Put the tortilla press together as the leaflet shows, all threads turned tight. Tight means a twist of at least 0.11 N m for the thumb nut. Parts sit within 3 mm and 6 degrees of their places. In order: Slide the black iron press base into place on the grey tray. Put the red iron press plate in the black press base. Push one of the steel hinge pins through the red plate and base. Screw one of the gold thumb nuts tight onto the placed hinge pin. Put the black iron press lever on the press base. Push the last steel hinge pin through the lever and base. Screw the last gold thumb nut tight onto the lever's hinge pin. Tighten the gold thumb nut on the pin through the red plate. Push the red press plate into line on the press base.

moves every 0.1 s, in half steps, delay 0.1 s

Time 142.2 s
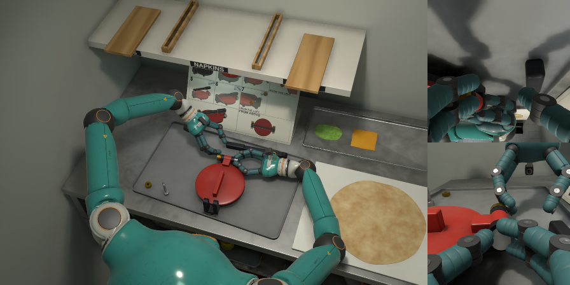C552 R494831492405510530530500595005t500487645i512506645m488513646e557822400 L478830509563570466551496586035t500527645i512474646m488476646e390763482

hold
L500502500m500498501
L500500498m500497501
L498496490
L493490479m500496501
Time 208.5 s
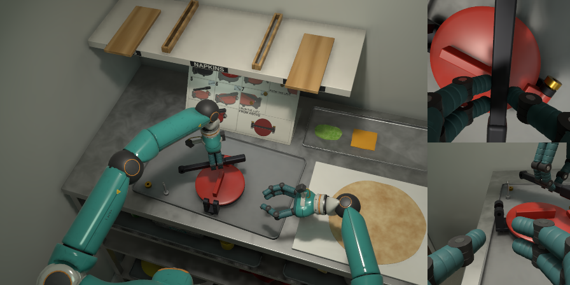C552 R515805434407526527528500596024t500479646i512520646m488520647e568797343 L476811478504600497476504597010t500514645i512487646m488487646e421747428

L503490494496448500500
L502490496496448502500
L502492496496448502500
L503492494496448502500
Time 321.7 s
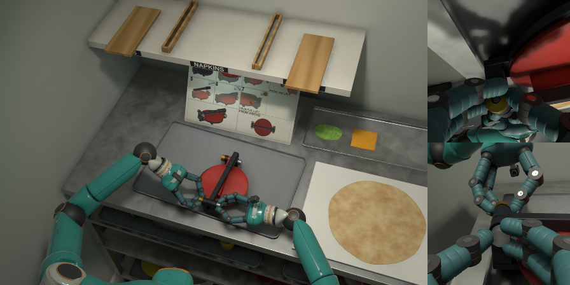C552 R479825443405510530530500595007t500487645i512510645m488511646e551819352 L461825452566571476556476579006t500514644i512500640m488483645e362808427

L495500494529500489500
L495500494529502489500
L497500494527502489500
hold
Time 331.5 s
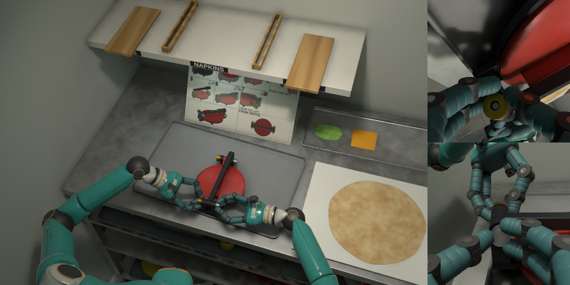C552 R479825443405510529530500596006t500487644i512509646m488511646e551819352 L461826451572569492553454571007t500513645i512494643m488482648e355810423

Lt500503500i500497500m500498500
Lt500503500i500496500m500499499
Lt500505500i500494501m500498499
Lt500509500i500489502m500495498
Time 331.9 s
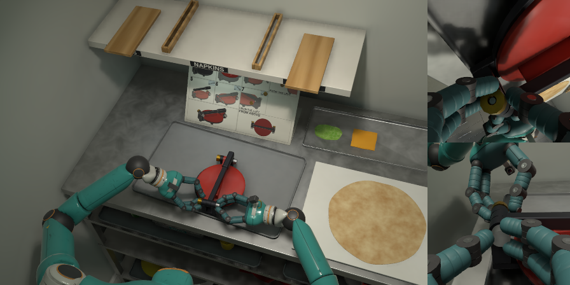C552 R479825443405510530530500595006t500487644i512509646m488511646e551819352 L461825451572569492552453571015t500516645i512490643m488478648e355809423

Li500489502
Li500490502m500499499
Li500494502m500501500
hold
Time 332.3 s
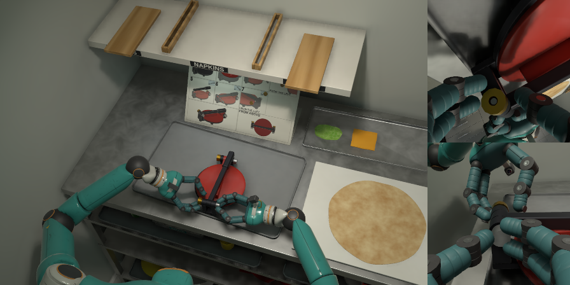C552 R479825443405510530530500595006t500487644i512510646m488511646e551819352 L461825452572569492552453571030t500524645i512479646m488476646e355810423

Li500498501
Lm500501500
L496498502
L492494503
L488484501
L482474502
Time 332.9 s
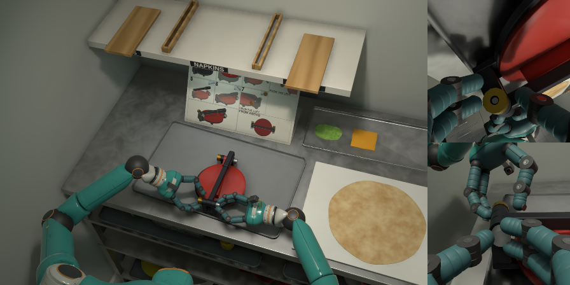C552 R479825443405510530530500595006t500487644i512510646m488511646e551819352 L460824452572569492552453571030t500524645i512478647m488477646e354809423

L476464504498498500500
L474458505494496501500i500501500
L476462502484488502500t500496499i500503499m500503499
L482472502472480503500t500499500i500501500m500501500
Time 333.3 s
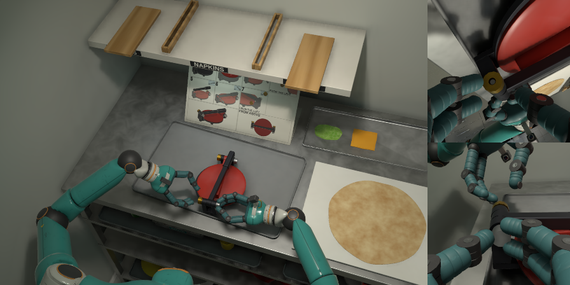C552 R479825443405510530530500595006t500487644i512510646m488511646e551819352 L455816452572569492550456574030t500524645i512478646m488477646e350804424

L490486503462474506500t500496499i500503499m500503499
L496496502454468507500t500501501i500499501m500500501
L500502502450464507500
L500506502449462509500
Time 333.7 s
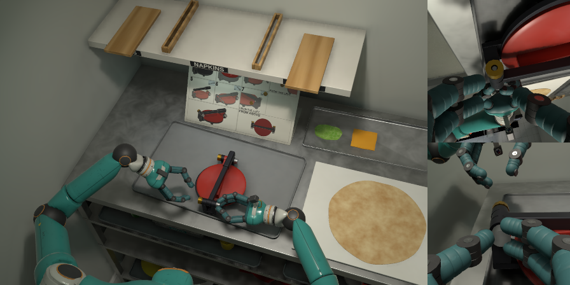C552 R479825443405510530530500595006t500487644i512510646m488511646e551819352 L453813452572568487533483593026t500522645i512479646m488479646e351803425

L500506502447464509500i500499500
L498506502446464508500
L498506500449464509500
L500506500449464509500
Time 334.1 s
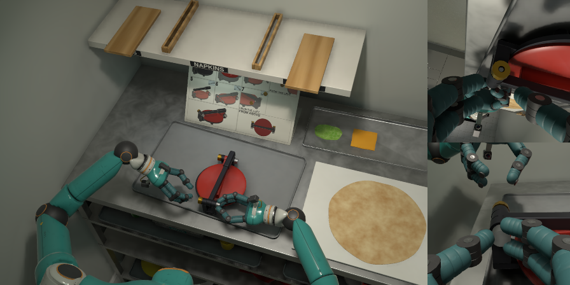C552 R479825443405510530530500595006t500487644i512510646m488511646e551819352 L453815452572566480505524597028t500523646i512478647m488478647e352803425

L500506502447464509500
L500508502447466509500
L500506502447466509500
L500506502447466511500
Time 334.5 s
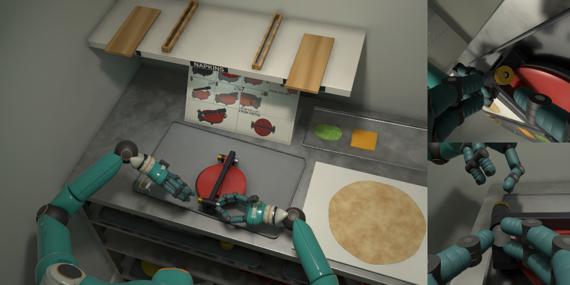C552 R479825443405510530530500595006t500487644i512510646m488511646e551819352 L453816452574562474478559578028t500523646i512478647m488478647e352804425

L500506502445468512500
L500506502445468510500
L500506502445468510500e496500498
L500506502445470512500
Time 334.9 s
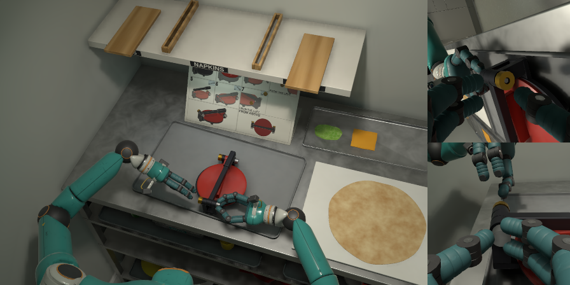C552 R479825443405510530530500595006t500487644i512510646m488511646e551819352 L453817452577555468457582539028t500523646i512478647m488478647e352805424

Rt500521489i500495499m500486493 L498506502445470512500
L500508500443472510500
L500508502443472510500
L502508502443474512500
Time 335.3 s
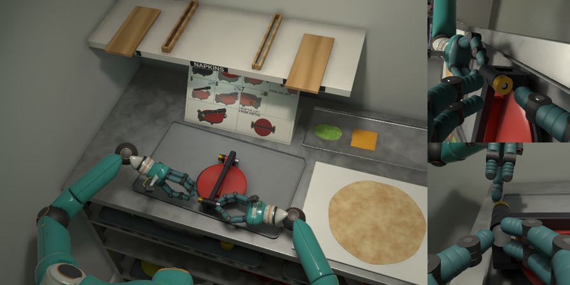C552 R479825443405510530530500595006t500488644i512510646m488511646e551819352 L453819452580547463447584491028t500523646i512478647m488478647e352807423

L502508502443474512500
L502510502443476512500
L502510502441476512500e496506496
Rt500522488i500494499m500485493 L502510500441478510500e493506495
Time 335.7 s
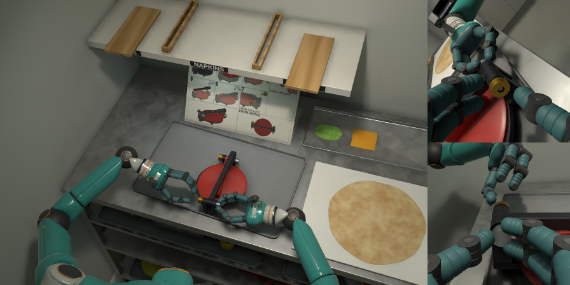C552 R479825443405510530530500595006t500488644i512510646m488511646e551819352 L454820453584537461446565447028t500523646i512478647m488478647e352808422

L502512500441478510500
L504512500441480512500
L504512500439482512500
L504510500441482510500
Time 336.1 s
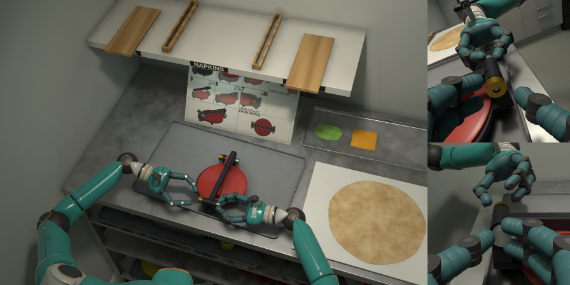C552 R479825443405510530530500595006t500488644i512510646m488511646e551819352 L455823452588526460453528416028t500523646i512478647m488478647e351811421

L504512500449484509500
L504510498457488508500
L502506500468492505500
L502504500480494504500
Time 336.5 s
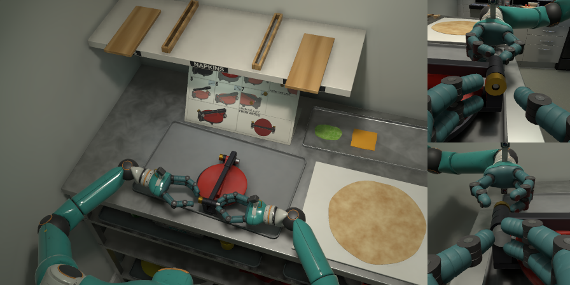C552 R479825443405510530530500595006t500488644i512510646m488511646e551819352 L456824452591518461462492408028t500523646i512478647m488478647e351813419

Le496496500
hold
hold
hold
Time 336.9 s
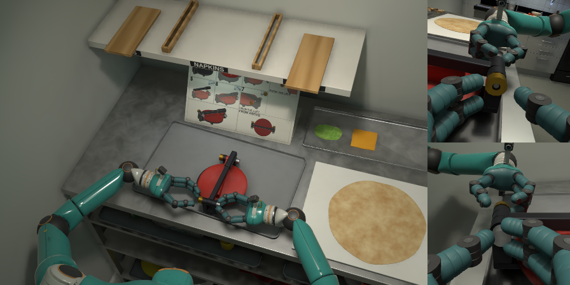C552 R479825443405510530531500595006t500488644i512510646m488511646e551819352 L456825452591517462464486408028t500523646i512478647m488478647e351813420

L502502500500500498500
L508502499500498498500
L512502497498496500500
L514502497498496500500
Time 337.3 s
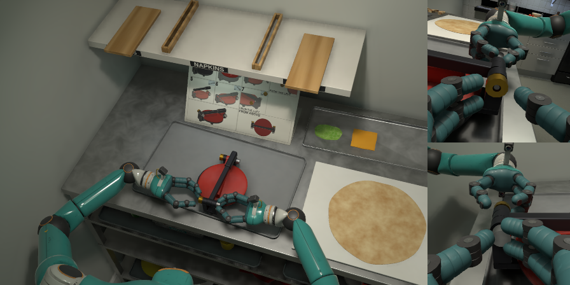C552 R479825443405510530531500595006t500488644i512510646m488511646e551819352 L458825452592516464466486407028t500523646i512478647m488478647e351813419

L512502497
L510502497
L508502499
L506500499
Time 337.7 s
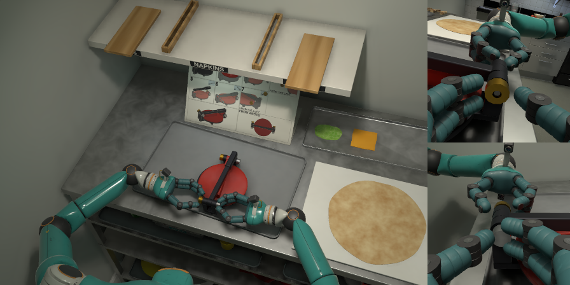C552 R479825443405510530531500595006t500488644i512510646m488511646e551819352 L460825451592516464466486407028t500523646i512478647m488478647e352814419

L502500500
Rm500484492
Lt500495500i500504500m500505500
Lt500494500i500505500m500506500
Li500505500
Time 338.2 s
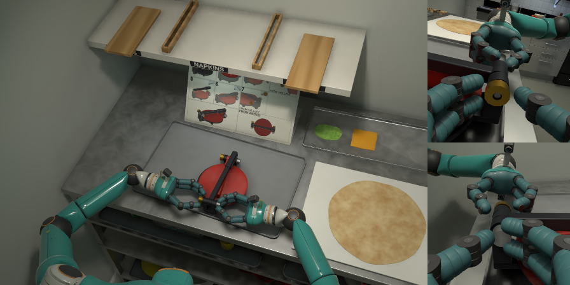C552 R479825443405510530531500595006t500488644i512510645m488511646e551819352 L461825451592516464466486407025t500521646i512479647m488480647e352814419

Lt500494500i500505500m500506500
Lt500498500i500502500m500501500
Lt500491496i500506497m500507497
Lt500484492i500512495m500513494
Lt500482491i500513495m500514494
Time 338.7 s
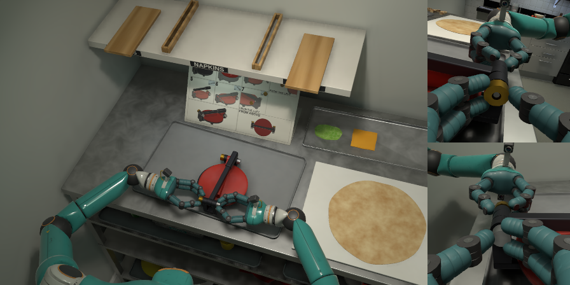C552 R479825443405510531531500595006t500488644i512510645m488511646e551819352 L461825451592516464466486407013t500515645i512485646m488486646e352814419

hold
Lt500481491i500515494m500515494
Lt500480491i500516494m500516494
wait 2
L498500500512500495500t500481491i500515494m500515494
L498502500523500492500
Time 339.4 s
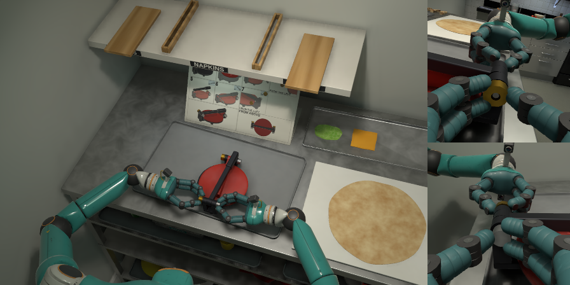C552 R479825443405510531531500595007t500488644i512510645m488511646e551819352 L461825451592516465466489406012t500515645i512485646m488486646e352815419

L498502500529500489500
L500502500531500489500t500482492i500514494m500514494
L500502500531500489500e493506493
L498502500527500491500t500483492i500515494
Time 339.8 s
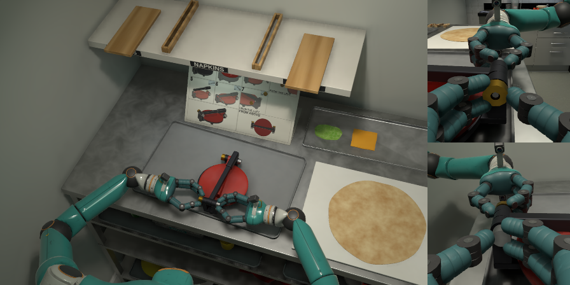C552 R479825443405510531531500595007t500488644i512511646m488511646e551819352 L461826451594516468466513407013t500515645i512483646m488487646e351817417

L498500500517500494500i500517494m500512495
Lt500483492i500518493
hold
hold
L500498500512500495500
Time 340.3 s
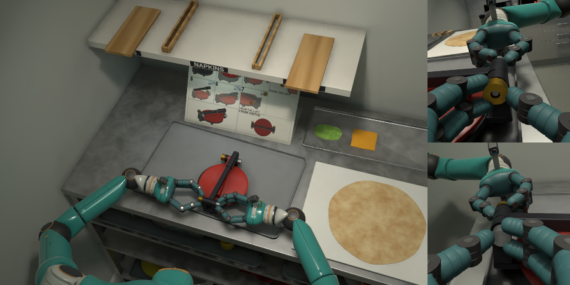C552 R479825443405510530530500595007t500488644i512510645m488511646e551819352 L461826451594516470467521408012t500514645i512483646m488488646e351817416

L500498500525500491500
L500498500531500489500
L500498500533500489500m500508496
L500498500533500487500
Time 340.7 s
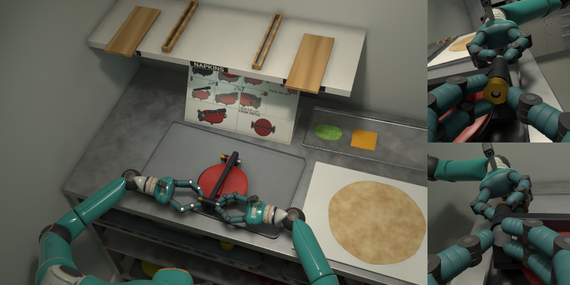C552 R479825443405510530530500595007t500487644i512510645m488511646e551819352 L461827451595515472469539413011t500514645i512482646m488490645e351820414

L500498500531500489500t500484493m500506498
L500498500519500494500
L500498500508500497500
L500498500
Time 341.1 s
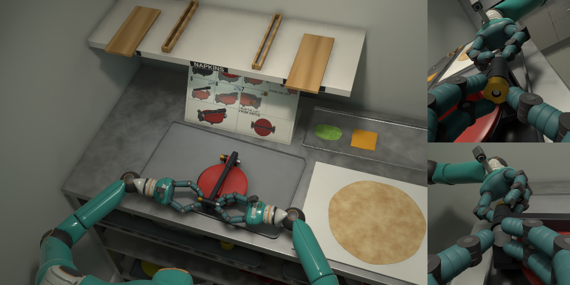C552 R479825443405510530530500595007t500487644i512510645m488511646e551819352 L461827451596514475471555422011t500515645i512482646m488490646e351822412

hold
Lt500488495i500514495m500503498
Lt500496499i500505499m500501500
Lt500501500i500499500m500499500
Lt500502500i500498500m500498500
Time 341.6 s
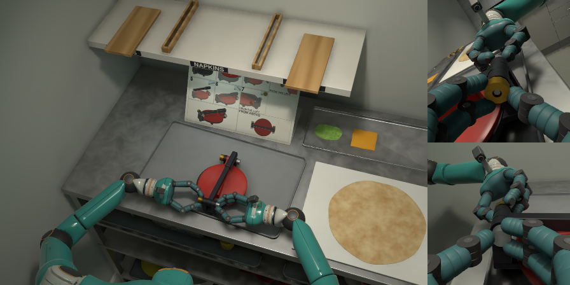C552 R479825443405510530530500595006t500487644i512510645m488511646e551819352 L461826451596513475472555422014t500517646i512482647m488489646e351822412

Lt500502500i500496500m500497500
Lt500503499i500495500m500496500
Lt500504499i500497500m500490500
Lt500505500i500499500
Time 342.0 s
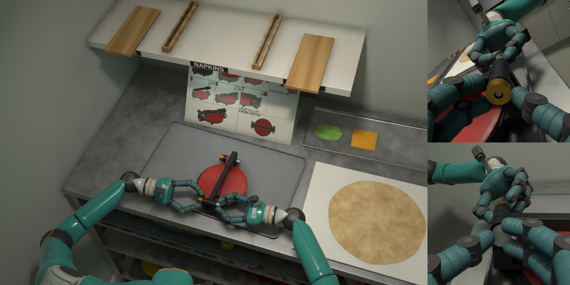C552 R479825443405510530530500595006t500488644i512510645m488511646e551819352 L461826451596513475472556422022t500521645i512478647m488485646e351822412

Lt500503500
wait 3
Rt500512495i500497500m500491496 Lt500499500i500502500m500501500
Rt500499500i500499500m500499500 Lt500495499i500504499m500503500
Rt500499500i500502500m500502500 Lt500499500i500501500m500501500
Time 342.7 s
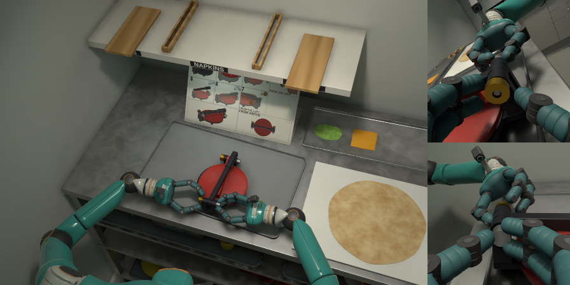C552 R479825443405510530530500595007t500487645i512510645m488511646e551819352 L461826451596513475472556422027t500523645i512479647m488478646e351823412

Rt500498500i500503500m500503500 Lt500495499i500504499m500503499
Rt500497500i500505501m500504500 Lt500502501i500498501m500499501
Rt500495500i500509501m500507500
Rt500493500i500510501m500507500 Lm500498501
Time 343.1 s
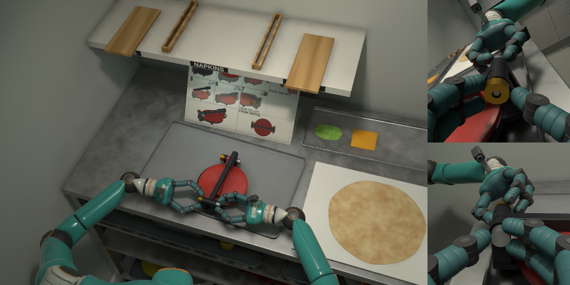C552 R479825444405510530530500595013t500484645i512512645m488515646e551819353 L461826451596513475472556422023t500520645i512480646m488480646e351823412

Rt500496500i500509501m500505500 Li500499500
Ri500504501
hold
R504498500i500499500 L498500500
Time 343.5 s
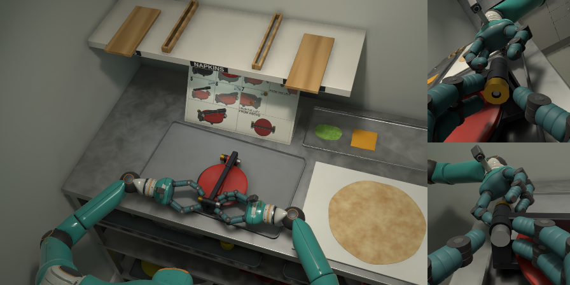C552 R479825444405510530530500595026t500479645i512521646m488520646e551819353 L461826451596513475472556422027t500522645i512479647m488478647e351823412

R508498497i500499500 L492500503
R516496494 L486498505498500500500
R523490494 L481498506496500502500
R525480493 L481494506488500505500
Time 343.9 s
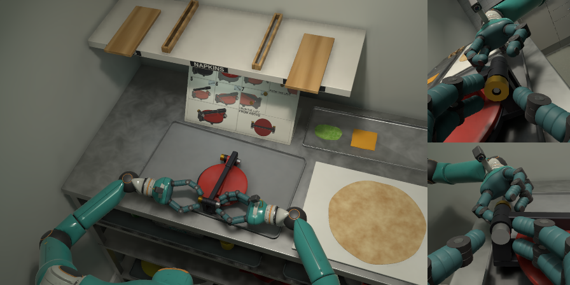C552 R481824443405510530530500595025t500479645i512521647m488520646e553818352 L459826452596513475471555421027t500522645i512478647m488478647e350822412

R519470494 L485488508477500510500
R514466495 L490484505465500516500e490466519
R508470497 L494482505460500518500e490460523
R504480500 L496480504458498520500
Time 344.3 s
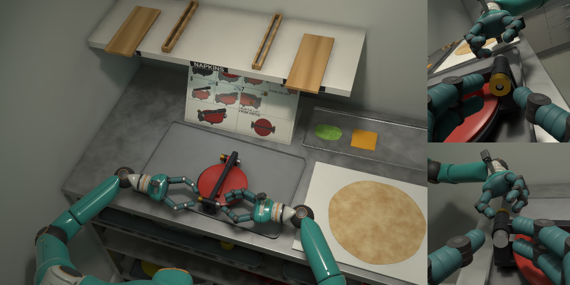C552 R485818442405510530530499595025t500479645i512521647m488520646e556815350 L456823453594517472468535412027t500522645i512478647m488478647e347815416

L498482502456498521500
L498480502458500518500
L496482502460500518500
L496484504465500516500
